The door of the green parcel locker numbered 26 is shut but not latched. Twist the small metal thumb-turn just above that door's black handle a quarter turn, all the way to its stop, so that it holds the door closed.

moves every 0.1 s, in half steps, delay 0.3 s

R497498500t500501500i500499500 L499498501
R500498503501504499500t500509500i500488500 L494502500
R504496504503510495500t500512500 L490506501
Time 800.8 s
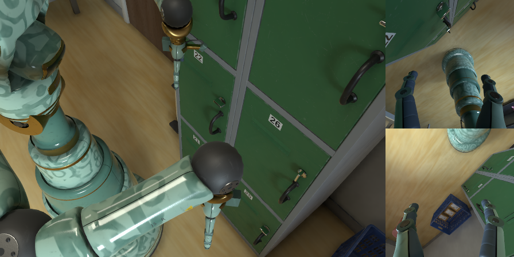C555 R507629295500600500511500599083t500451596i500549597e448593272 L491636390500600500489500401083t500550596i500451597e464602447

R511492509509520489500t500511500i500489500 L480516502
R518490514517534482500t500508499i500490499 L472526501
R525490518522544480500t500507500i500489500 L464534502
R530488521529552479500t500506500i500489500 L459540502
R533486524535556479500t500506500i500495500 L453544502
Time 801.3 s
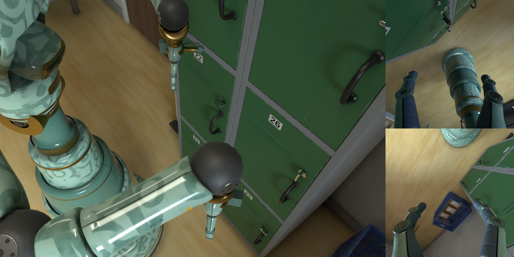C555 R510628296506600505523494597063t500463597i500537597e448594272 L488639390500600500489500401083t500550596i500451597e463603448

R533488524536554481500t500506500i500495500 L453544502
R533490524539552484500t500507500i500496500 L456540502
R533490524543550485500t500499500i500493499 L462536502
R533490524546550488500t500514497i500474491 L472526501
R533490524550548490500t500507499i500491498 L480516502
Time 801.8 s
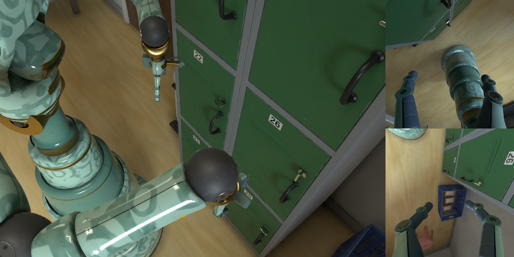C555 R519625302532592525561460568043t500472597i500526597e446598272 L477650391500600500489500401083t500550596i500451597e457607450

R533492524551544491500t500519495i500481493 L489508502
R533492524554542494500t500496501i500514504
R534492526555538496500
R534492526557536497500
R533492524561532499500t500495501
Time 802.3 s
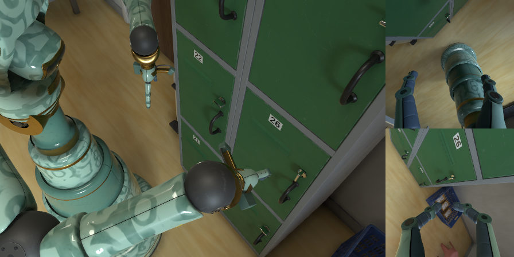C555 R529623309555571544575435511009t500487594i500507592e445605276 L471656391500600500489500401083t500550596i500451597e453609451

R533492524562528500500
R534492526564524502500 L499500499
R533494527564522502500
R533494527565518503500
R534494526568514504500
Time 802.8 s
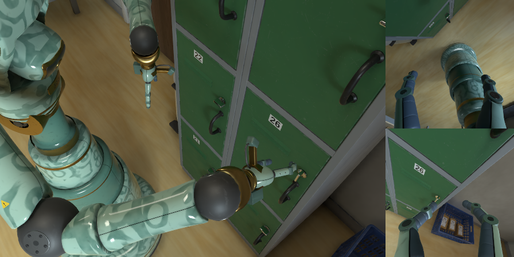C555 R540620316571541556569446452035t500477596i500523597e446613284 L471656391500600500489500401083t500550596i500451597e453609452

R530494524559508503500
R523496520548504503500
R516496515534502502500
R509496510523502501500
R504496504513500499500 L497498500
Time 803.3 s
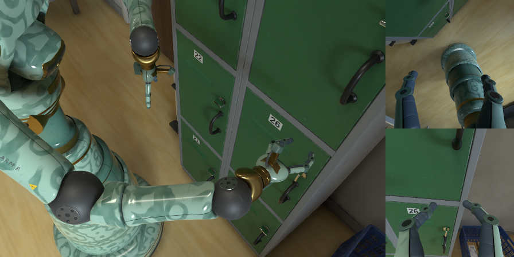C555 R549619323578509561562487423035t500477597i500523597e451619298 L471656391500600500489500401083t500550596i500451597e453610451

hold
R497498500500500500500
hold
hold
hold
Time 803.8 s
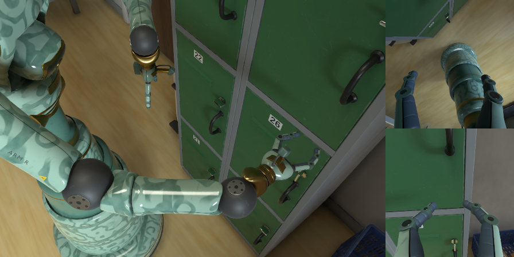C555 R552618325579499562562500421035t500477597i500523597e454619304 L471656391500600500489500401083t500550596i500451597e453609451

R496496498
R495496497 L497498500
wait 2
R496496501
R496500501 L497502500
R497510500e504510502 L497510500e501514499
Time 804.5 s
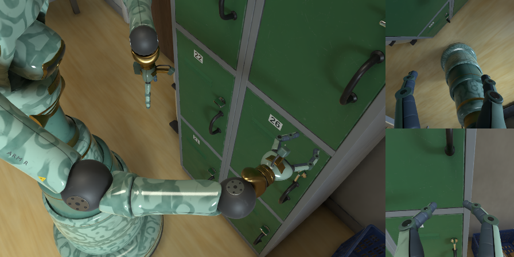C555 R551618325579500562562500421035t500477597i500523597e454619304 L471656391500600500489500401083t500550596i500451597e453609451

R497520500e504524504 L497522500e501526499
R499530499e504538507 L499532499e501536499
R497540500e504544510 L499540499e501544499
R497550500e504546510 L497548500e501548499
R497550500e505546509 L497550500e501546499
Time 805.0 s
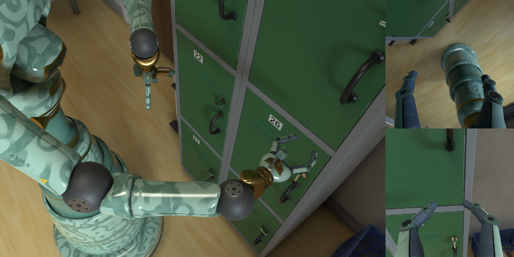C555 R551621325579500562562500421035t500477597i500523597e454622304 L471659391500600500489500401083t500550596i500451597e453612451

R497544500e503546506 L497544500e501544499
R497540500e504544504 L497540500e503544500
R497538500e503544503 L500540500e503544500
R497538500e503544503 L500540500e504544499
R497540500e503544503 L497540500e504544499
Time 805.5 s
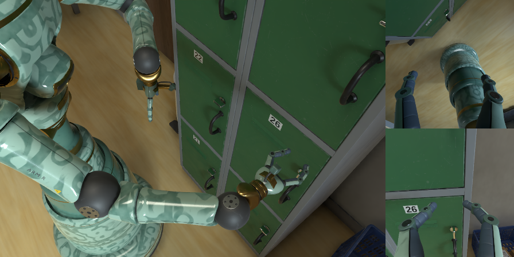C555 R551634325579500562562500421035t500477597i500523597e454635306 L471672391500600500489500401083t500550596i500451597e453625451

R497538500501500501500e504544502 L497538500e504542499
R497538500e504544502 L497538500e504542499
R497538500e504544502 L499538499e504544499
R499538499e504544502 L499538499e504544499
R499540499e504544502 L497540500e503544500
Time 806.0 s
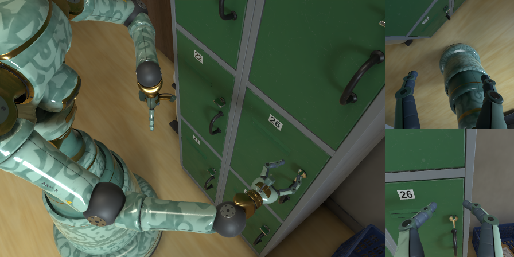C555 R551646325579500562562500421035t500477597i500523597e454648307 L471683391500600500489500401083t500550596i500451597e453637452

R497536500e503544500 L499538501e503544500
R497536500e501546501 L500540500e503544500
R497538500e503546503 L499540499e504544499
R497538500e503546503 L499538499e504544499
R497530500499500499500e503544500 L497532500e506542500
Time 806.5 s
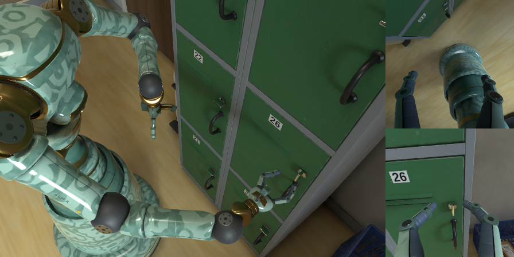C555 R551657325579500562562501421035t500477597i500523597e454661307 L471694391500600500489500401083t500550596i500451597e454649452

R497522500e504542499 L497524500e507538502
R497510500e503524500 L500512500e504524499
R497500500
hold
hold
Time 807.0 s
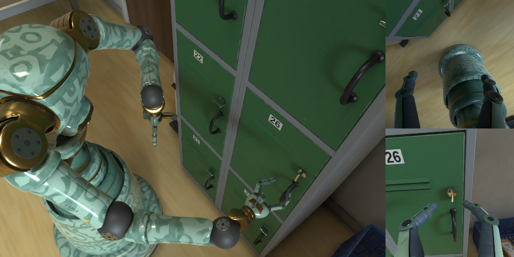C555 R551667325579500561561500421035t500477597i500523597e455674307 L471704391500600500489500401083t500550596i500451597e455660452

hold
hold
R511504506t500505500i500495500
R525508515
R533508522t500505500i500495500
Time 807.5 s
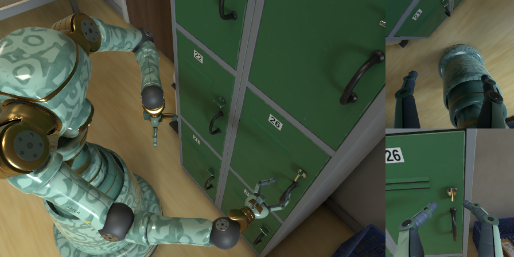C555 R551667325579500561561500421035t500477597i500523597e455675307 L471704391500600500489500401083t500550596i500451597e455661452

R537506523t500506500i500494500
R533504524t500505500i500494500
R527502521t500506500i500494500
R519500515t500506500i500494500
R514500512t500506500i500494500
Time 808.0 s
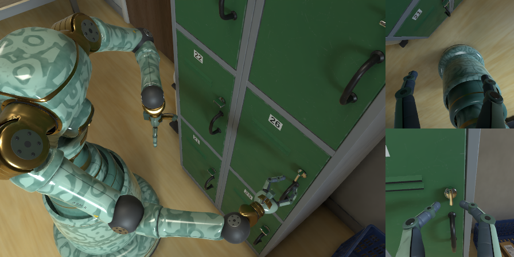C555 R558669329579500562562500421024t500482597i500518597e461670311 L471705391500600500489500401083t500550596i500451597e455661452

R507500507t500506500i500494500
R503498503t500506500i500494500
Rt500506500i500494500
R497496500499500499500t500502499i500497499
R497496500489500491500t500515492i500480488
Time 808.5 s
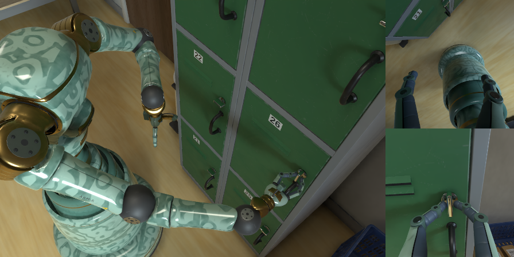C555 R564669333579500561561500421007t500491597i500509597e467665314 L471705391500600500489500401083t500550596i500451597e455661452

R497498500473500479500t500525480i500467469
R497498500448500460500t500531471i500463455
R497498500427500442500i500464456
R496498498417500435500t500529473i500463457
R496496498414500432500
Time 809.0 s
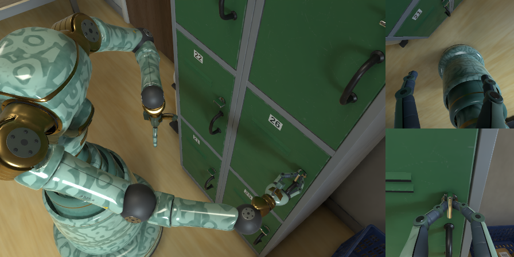C555 R564669334579500562561487422001t500494597i500506597e467665314 L471705391500600500489500401083t500550596i500451597e455661452

R496496498413500430500i500463456
R496498498412500432500
R496498498413500433500
R496496498414500435500
R496496498421500439500
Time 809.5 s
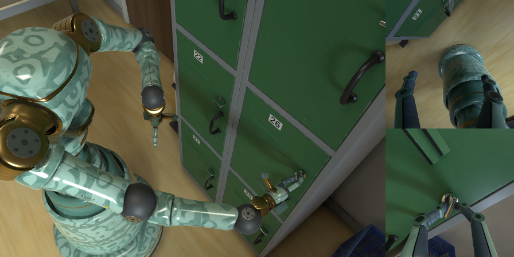C555 R565669334579500561528412463001t500494596i500506597e467665315 L471705391500600500489500401083t500550596i500451597e455661452

R496498498432500448500
R496498498451500463500
R494498500469500477500
R496498501484500488500
R496498501
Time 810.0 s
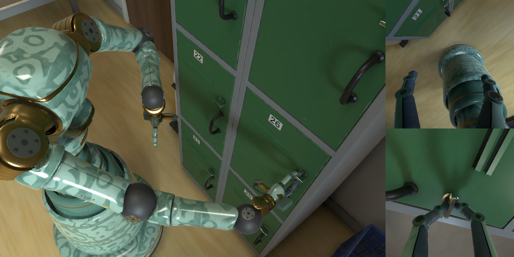C555 R565669334579500561474410534001t500494596i500506597e467665315 L471705391500600500489500401083t500550596i500451597e455661452

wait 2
R494498500t500518489i500473482
Rt500499500i500499500
R493498498t500498500i500502500
R490498495t500496500i500504500
R488498492t500491500i500510499
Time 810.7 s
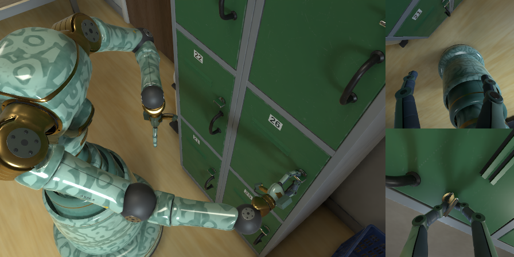C555 R565669333579500561464418546003t500493596i500507597e467665315 L471705391500600500489500401083t500550596i500451597e455661452

R481498488t500479499i500521498
R470498479t500483500i500518499
R459498469t500490499i500511499
R451496463t500498500i500503500
R448496460
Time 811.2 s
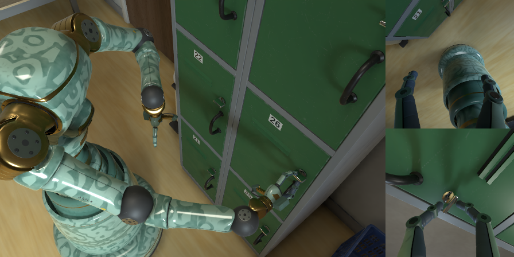C555 R562669332579500561464419547024t500482597i500517597e465667314 L471705391500600500489500401083t500550596i500451597e455661452

R448498460
R452498465
R463498474
R474498480
R486498491e491502487
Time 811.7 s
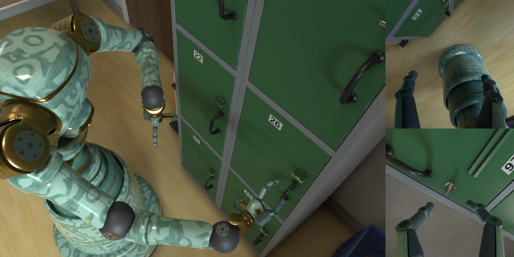C555 R550669322579500561464419547044t500472596i500528597e454676307 L471705391500600500489500401083t500550596i500451597e455661452

hold
R497498500
hold
hold
hold
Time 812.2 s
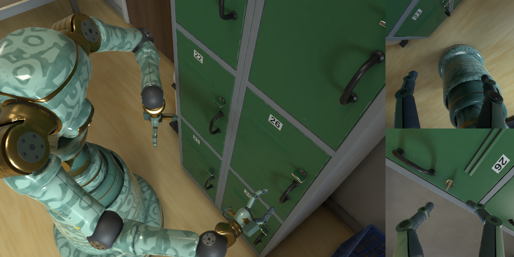C555 R544669318579500561464419547044t500472597i500527597e448678303 L471705391500600500489500401083t500550596i500451597e455661452

hold
hold
hold
hold
hold
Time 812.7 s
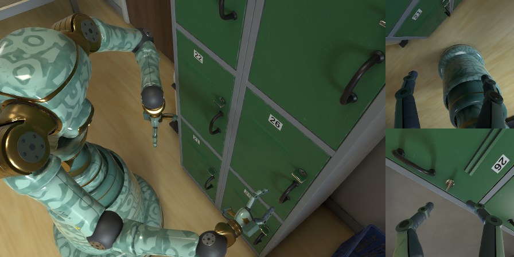C555 R544669318579500561464419547044t500472597i500527597e448678303 L471705391500600500489500401083t500550596i500451597e455661452

hold
hold
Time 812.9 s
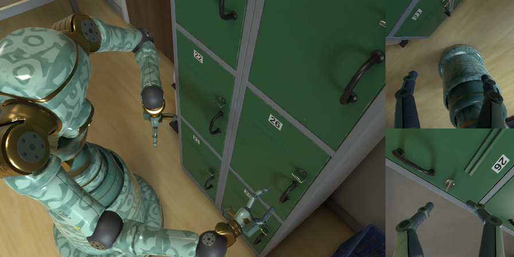C555 R544669318579500561464419547044t500472597i500527597e448678303 L471705391500600500489500401083t500550596i500451597e455661452

hold
hold
hold
hold
hold
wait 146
done
